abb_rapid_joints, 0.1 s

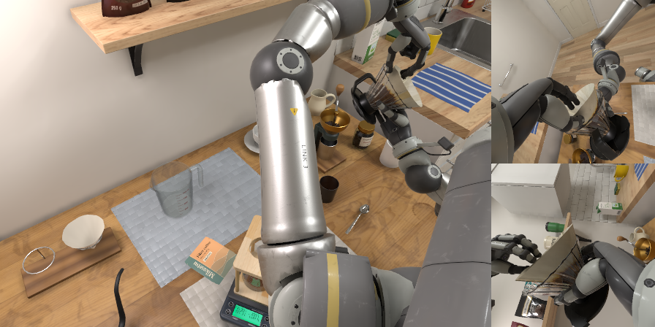R joints 68 30 -62 116 138 39 31, 630 38 449, 25 75 61, 97 -20 -15, 65, tips 12 -2 105, 17 79 105, 3 72 106, -10 71 102, -23 76 91. L joints 142 18 -105 59 -37 86 130, 628 26 520, 1 14 -99, 4 99 14, 18, tips 13 -24 104, 20 -54 105, 5 -55 105, -8 -34 55, -18 -33 50. Torso joints 211. Camera -49 266 894, 69 8 -72, 14 -99 2
T_ROB_R: MoveAbsJ [68.5,30.3,-61.9,116.0,137.7,38.9,31.5], vmax, fine, tool0;
T_ROB_R: g_MoveTo 65.2;
T_ROB_R: Set_thumb [12.4,-2.4,105.1];
T_ROB_R: Set_index [16.9,79.0,105.5];
T_ROB_R: Set_middle [3.5,71.8,106.3];
T_ROB_R: Set_ring [-10.3,70.8,102.1];
T_ROB_R: Set_little [-23.2,75.5,91.0];
T_ROB_L: MoveAbsJ [142.1,17.8,-105.5,59.4,-36.7,85.6,130.4], vmax, fine, tool0;
T_ROB_L: g_MoveTo 18.4;
T_ROB_L: Set_thumb [13.0,-23.6,104.0];
T_ROB_L: Set_index [19.9,-54.5,105.0];
T_ROB_L: Set_middle [5.1,-54.6,105.3];
T_ROB_L: Set_ring [-8.2,-33.7,55.3];
T_ROB_L: Set_little [-17.8,-32.9,50.2];
Set_torso [210.6];

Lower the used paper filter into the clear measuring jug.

T_ROB_R: MoveAbsJ [68.5,30.3,-61.9,116.0,137.8,39.0,31.4], vmax, fine, tool0;
T_ROB_R: g_MoveTo 49.9;
T_ROB_R: Set_thumb [16.2,22.7,106.1];
T_ROB_R: Set_index [17.1,57.2,105.4];
T_ROB_R: Set_middle [3.7,62.7,105.1];
T_ROB_R: Set_ring [-10.3,71.0,102.1];
T_ROB_R: Set_little [-25.3,77.2,90.0];
T_ROB_L: MoveAbsJ [142.1,17.9,-105.5,59.5,-36.8,85.6,130.3], vmax, fine, tool0;
T_ROB_L: g_MoveTo 15.5;
T_ROB_L: Set_thumb [13.1,-25.6,104.0];
T_ROB_L: Set_index [19.9,-51.5,105.0];
T_ROB_L: Set_middle [5.1,-50.6,105.3];
T_ROB_L: Set_ring [-8.3,-34.4,55.2];
T_ROB_L: Set_little [-18.1,-32.9,49.7];
